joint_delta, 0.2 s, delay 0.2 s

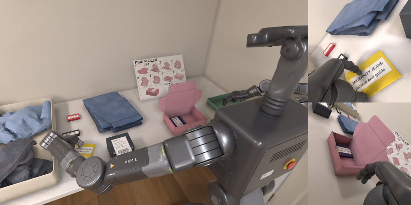R joints 54 94 -68 123 108 -32 -33, 362 -308 154, 12 14 -98, 66 73 18, 60, tips 15 9 124, 24 85 125, 7 84 125, -10 40 66, -21 39 60. L joints 35 60 -26 49 97 -59 -60, 482 584 19, 2 1 -100, -91 42 -1, 54, tips 13 -35 127, 23 -92 126, 5 -116 122, -10 -41 64, -21 -39 58. Torso joints 317. Base. Camera -254 503 791, 74 -36 -57, -41 -91 5

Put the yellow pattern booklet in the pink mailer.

R500500501501498499503501t500500500i500500500l500500500 L476510521482556376299485t502487497i500501500m501521503r500500499l501500499 B500500500
